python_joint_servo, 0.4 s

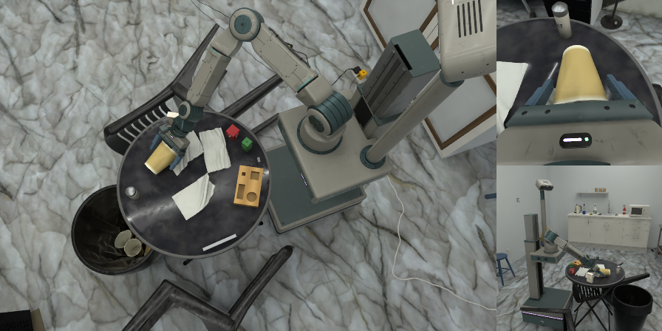R joints 70 73 54 109 27 -6 74, 625 -158 745, 70 31 -65, 40 -91 0, 104. Torso joints 463. Base. Camera 498 395 2058, -12 -29 -95, -93 36 1
arm.servo_j([1.227, 1.269, 0.948, 1.911, 0.475, -0.103, 1.298])
arm.gripper.move(0.104)
torso.move(0.463)
base.move(0.000, 0.000, 0.000)

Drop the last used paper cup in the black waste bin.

arm.servo_j([1.226, 1.265, 0.947, 1.911, 0.478, -0.101, 1.299])
arm.gripper.move(0.098)
